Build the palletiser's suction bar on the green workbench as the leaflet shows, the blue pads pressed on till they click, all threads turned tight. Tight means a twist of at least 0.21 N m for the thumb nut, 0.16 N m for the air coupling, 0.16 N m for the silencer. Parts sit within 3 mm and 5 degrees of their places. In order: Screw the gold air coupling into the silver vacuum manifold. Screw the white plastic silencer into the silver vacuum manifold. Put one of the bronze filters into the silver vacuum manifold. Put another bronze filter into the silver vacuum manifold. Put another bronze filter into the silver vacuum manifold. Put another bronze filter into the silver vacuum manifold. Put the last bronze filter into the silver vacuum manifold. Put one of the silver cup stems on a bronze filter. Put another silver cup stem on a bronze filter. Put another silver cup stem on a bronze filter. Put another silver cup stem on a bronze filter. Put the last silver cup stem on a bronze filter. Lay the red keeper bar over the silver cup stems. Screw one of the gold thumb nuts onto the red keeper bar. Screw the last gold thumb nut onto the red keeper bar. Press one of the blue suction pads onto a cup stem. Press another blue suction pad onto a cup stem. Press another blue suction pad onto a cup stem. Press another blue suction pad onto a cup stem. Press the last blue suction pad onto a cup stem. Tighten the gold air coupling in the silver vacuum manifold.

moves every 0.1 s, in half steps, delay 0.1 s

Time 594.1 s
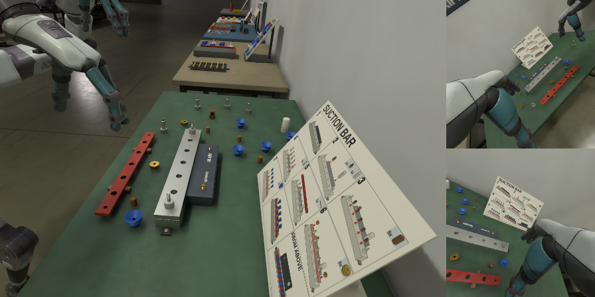C533 R435557364500600500595500467119t521486652i530630654m506630655e362526269 L402538473500600500406500533119t521514652i530370654m506370654e338566550

hold
B500501500
B500505500
B500511500
B500517500
B500522500
B500526500
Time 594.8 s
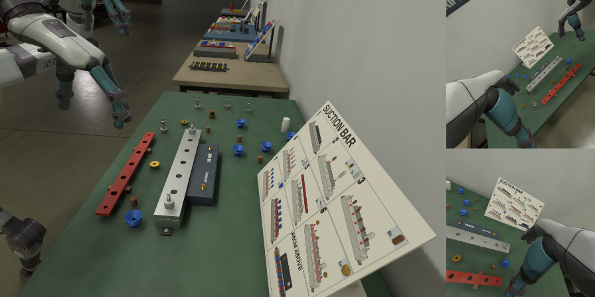C533 R437557368500600500595500467119t521486652i530630654m506630655e364527276 L403538478500600500406500533119t521514652i530370654m506370654e340566556

B500530500
B500533501
B500535501
B500536500
B500537500
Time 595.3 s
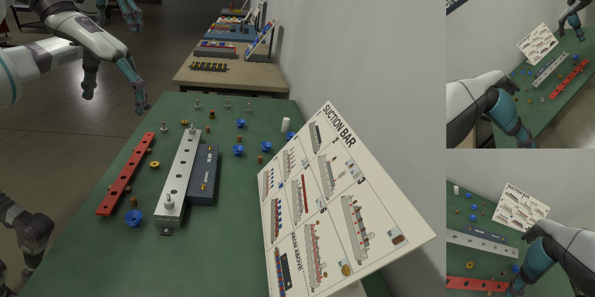C533 R443557385500600500595500468119t521486652i530630654m506630655e370526292 L409538494500600500406500533119t521514652i530370654m506370654e345566573

B500537500
B499536500
B499534500
B500531501
B500527501
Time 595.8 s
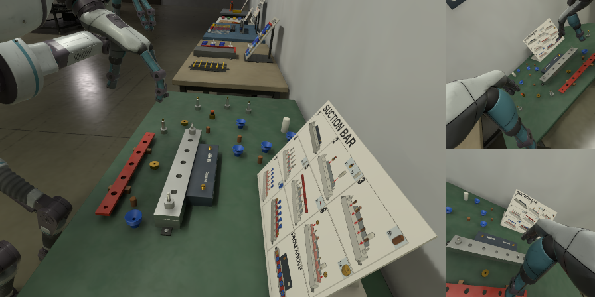C533 R448557404500600500595500468119t521486652i530630654m506630655e376526310 L415538513500600500406500533119t521514652i530370654m506370654e351566591

B500523500
B500519500
B500514500
B500509500
hold
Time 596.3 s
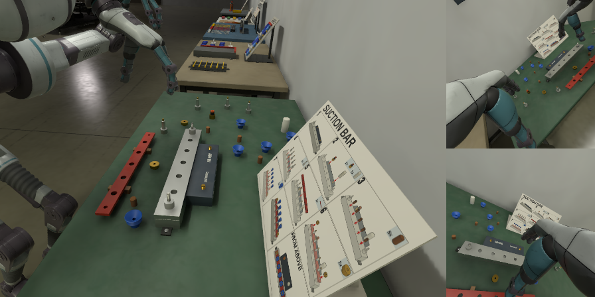C533 R452557414500600500595500468119t521486652i530630654m506630655e379526319 L418538523500600500405500533119t521514652i530370654m506370654e354566600

hold
hold
hold
Li501500500m501500500
Li503500500m502500500
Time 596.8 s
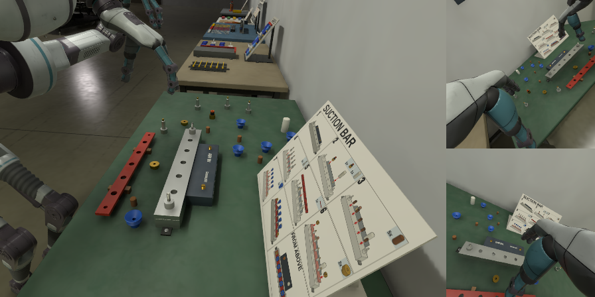C533 R452557413500600500595500468119t521486652i530630654m506630655e379526319 L418538523500600500405500533119t521514652i530370654m506370654e354566600

Lm503500500
Li503499500
hold
hold
hold
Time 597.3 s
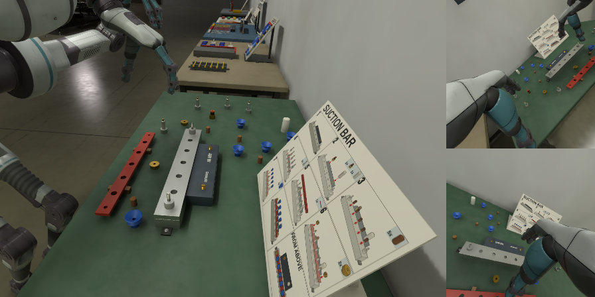C533 R452557414500600500595500468119t521486652i530630654m506630655e379526319 L418538523500600500405500533119t521514652i534370653m509370654e354566600

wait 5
L502502502
hold
L502502502498498502500
hold
L502504502
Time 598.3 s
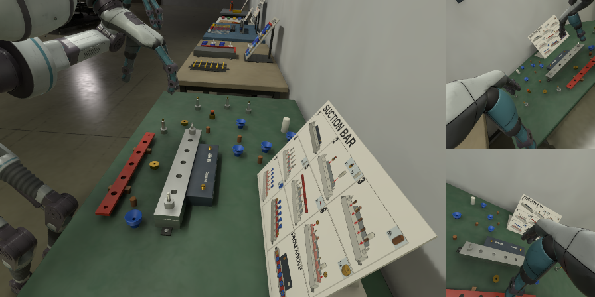C533 R452557414500600500595500468119t521486652i530630654m506630655e379526319 L418538523499600499405499532119t521514652i534370654m509370654e353566600

L502504502500498500500e502504500
L502504502e504504499
L502504502498498502500e506506499
L502504502498498502500e498504500
L502504502498498502500e500502500
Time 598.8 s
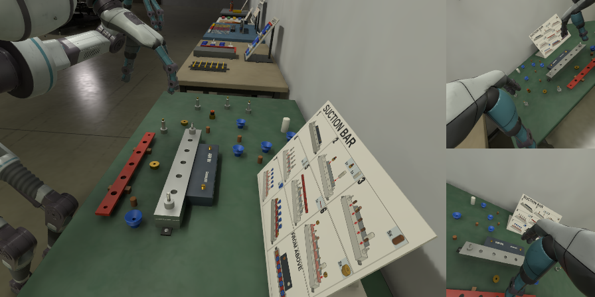C533 R452557414500600500595500468119t521486652i530630654m506630655e379526319 L419539524498600498405499530119t521514652i534370654m509370654e353568600

L504506503500498502500e502504500
L503506505498496502500e500506500
L503506505498496502500e498506502
L503506505498498502500e500506500
L504508503498498502500e502506500
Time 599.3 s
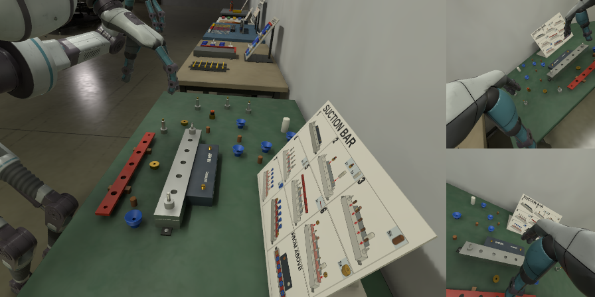C533 R452557414500600500595500468119t521486652i530630654m506630655e379526319 L420541525497600496404498528119t521514652i534370654m509370654e353569600

L504508503498496502500
L503508505498496502500
L503508505497496504500e500506502
L503508505e504508501
L506508503498496502500e504508501
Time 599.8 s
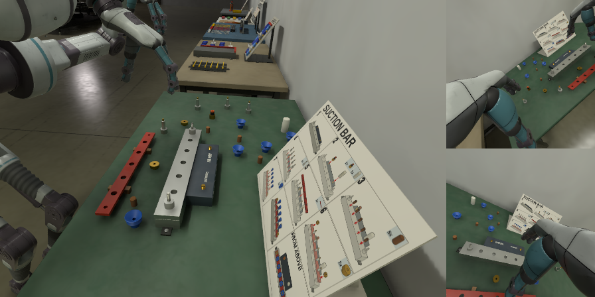C533 R452557414500600500595500468119t521486652i530630654m506630655e379527319 L420543526495600494403496525119t521514652i534370654m509370654e353571600

L506510503497496504500e502510500
Re500502498 L506510503497496504500e502512498
L506512503495496503500e501514496
L506510503e498510500
L506512503497496504500e502512498
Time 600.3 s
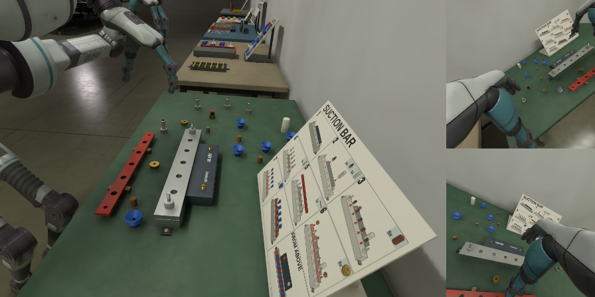C533 R452557414500600500595500468119t521486652i530630654m506630655e379527319 L422546526492599490403494522119t521514652i534370654m509370654e353574600

L508512501497496504500e505512497
Re502502500 L508512501495496503500e504514499
L508512501e502516498
Re498494500 L508512501497496504500e504512501
L508514499495496503500e505510497
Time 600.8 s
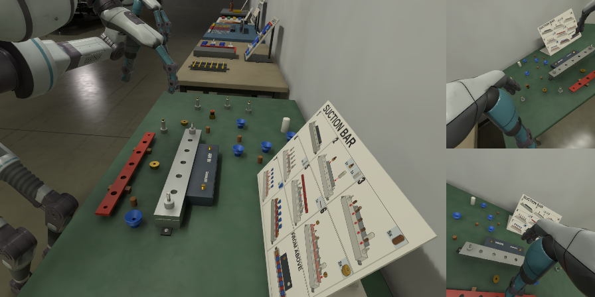C533 R452557414500600500595500468119t521486652i530630654m506630655e379527319 L424549527490599487402492518119t521514652i534370654m509370654e355577600

L509514497495498503500e507516497
L509514497495498503500e509514495
L511514498497496504500e511514496
L509514495497496504500e511514496
L509514495495498503500e509514495
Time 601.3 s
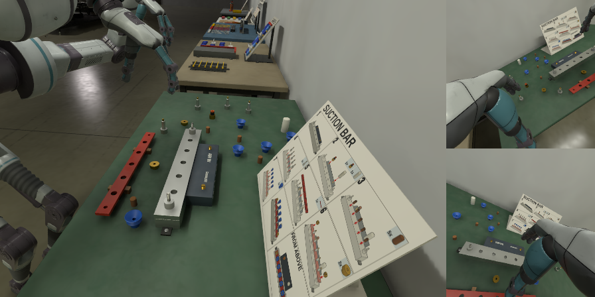C533 R452557414500600500595500468119t521486652i530630654m506630655e379527319 L426552526487598483402489515119t521514652i534370654m509370654e357581599

L511514496495498503500e509514495
L511514494495498505500e513512494
L512514492497498506500e515512495
L512514490497498504500e513510494
L512514490497498504500e511512496
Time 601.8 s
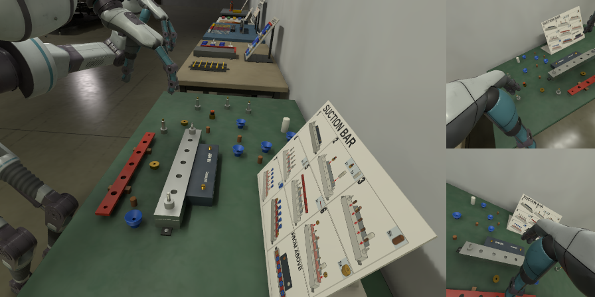C533 R452557414500600500595500468119t521486652i530630654m506630655e379527319 L429556524483596480402486514119t521514652i534370654m509370654e360584597

L510512490495498503500e513514494
L510512488495498503500e516514493
L513512486497498504500e517512493
L513514486497498504500e516510493
L513514484497498504500e516508493
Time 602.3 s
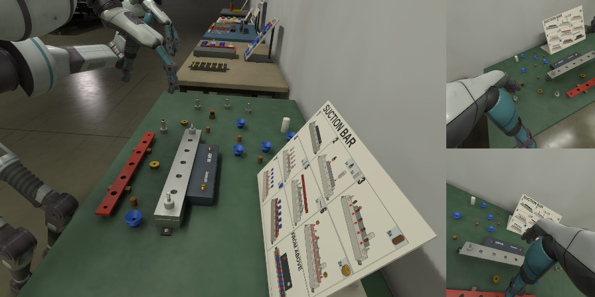C533 R452557414500600500595500468119t521486652i530630654m506630655e379527319 L431559521480595476402483513119t521514652i534370654m509370654e364587595

L513510484497500504500e520510491
L511510482497500504500e522510490
L513510482e520506489
L514510480499500504500e520504491
L512510480499500504500e522504490
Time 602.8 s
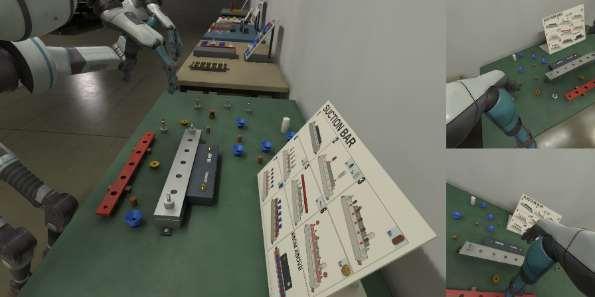C533 R452557414500600500595500468119t521486652i530630654m506630655e379526319 L435562516477594475403479512119t521514652i534370654m509370654e369589593

L512508480499500504500e522504490
L514508478497498504500e522506490
L514508478e525504486
L516510478499498504500e524506488
L520508479499498504500e524504488
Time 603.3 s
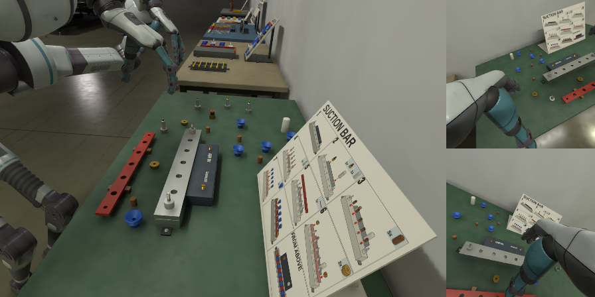C533 R452557414500600500595500468119t521486652i530630654m506630655e379526319 L438564511474593474404476511119t521514652i534370654m509370654e375589590

L522510477499498504500e524504488
L526510478499496504500e529504483
L528514477497494504500e530506481
L533514475497494506500e527504484
L535516476499492506500e529502483
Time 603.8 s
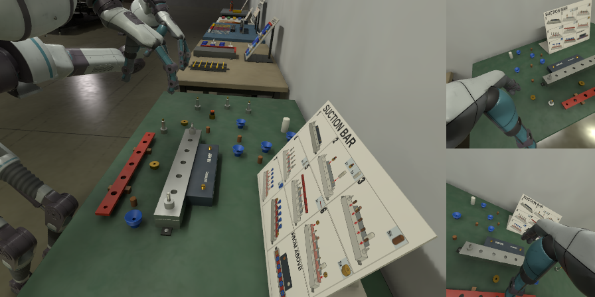C533 R452557414500600500595500468119t521486652i530630654m506630655e379527319 L445568505470591471404471508119t521514652i534370654m509370654e383590586

L537516476499492506500e532500479
L539516474499492504500e530500481
L539516472499490504500e527496482
L539516472501490504500e527494482
L541516473501490504500e527492482
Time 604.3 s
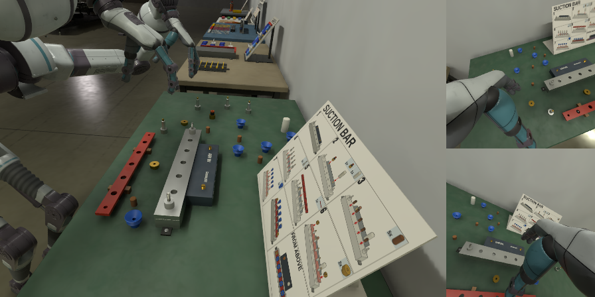C533 R452557414500600500595500468119t521486652i530630654m506630655e379526319 L455572498468589469406466500119t521514652i534370654m509370654e391589581

L544516471502492502500e527490482
L546516471502490502500e528490481
L545516473504490503500e528488481
L545516473504490501500e530486477
L548516472504490499500e528486479
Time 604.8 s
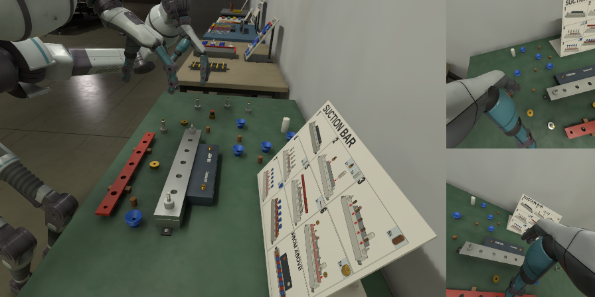C533 R452557414500600500595500468119t521486652i530630654m506630655e379527319 L467576490467589469408463491119t521514652i534370654m509370654e400586575

L550516472504488499500e526480480
L547514474506488499500e528480477
L545514477506490499500e526480478
L545512477507490497500e524478480
L542512479507490495500e519476483
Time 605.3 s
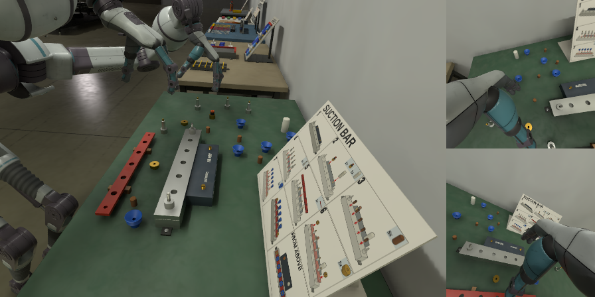C533 R452557414500600500595500468119t521486652i530630654m506630655e379527319 L480581484470591470409463480119t521514652i534370654m509370654e407581568

L542508481507490495500e522474479
L540508483509490495500e520476481
L539508485509490495500e520474481
L539506487509490495500e517472483
L536504490509490495500e518472481
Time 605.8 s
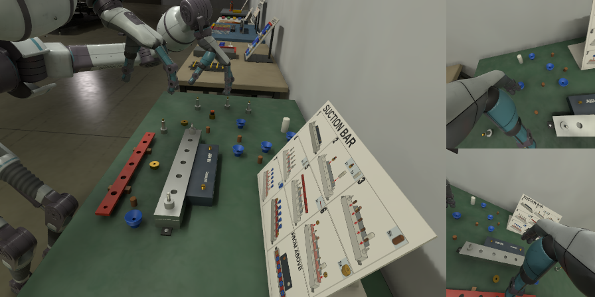C533 R452557414500600500595500468119t521486652i530630654m506630655e379527319 L491583480475594475410468469119t521514652i534370654m509370654e413574563

L536500492509490494500e515472482
L536500494509490494500e513472484
L533500496509490494500e511472486
L531498497509490494500e511472486
L528496501510492492500e511474486
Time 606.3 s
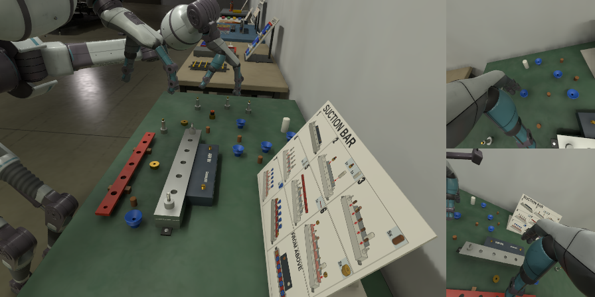C533 R452557414500600500595500468119t521486652i530630654m506630655e379526319 L501583479481596481412475459119t521514652i534370654m509370654e417566558

L528496503509492494500e508474487
L528492503507492493500e506472489
L526494504507492493500e506474489
L525494506509492494500e504472490
L523492508509492494500e504474490
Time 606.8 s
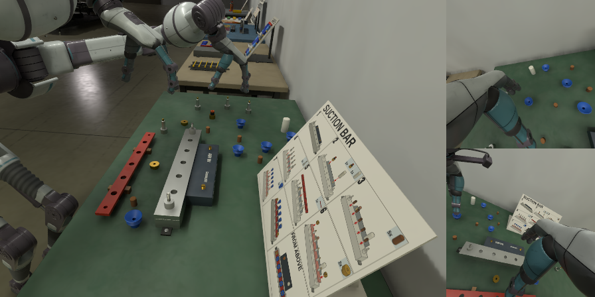C533 R452557414500600500595500468119t521486652i530630654m506630655e379527319 L508582480488598487415483451119t521514652i534370654m509370654e418559555

L523490508508492491500e503478492
L521492508507494493500e503482492
L519492507507494493500e502480490
L517490507507494495500e501478492
L515492509507494495500e499482496
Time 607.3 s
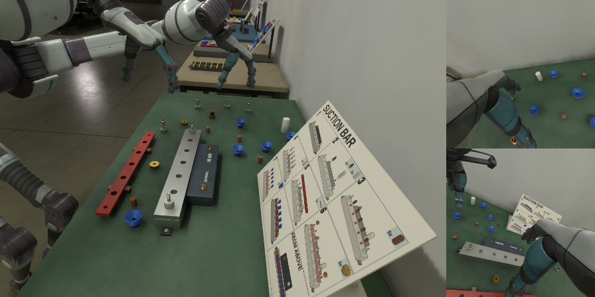C533 R452557414500600500595500468119t521486652i530630654m506630655e379527319 L514580482494600494417491445119t521514652i534370654m509370654e419554552

L515488509505494495500e501482494
L512492510505496495500e501488496
L513490508505496495500e501484494
L511494508505496497500e501486494
L509494506505498497500e501492496
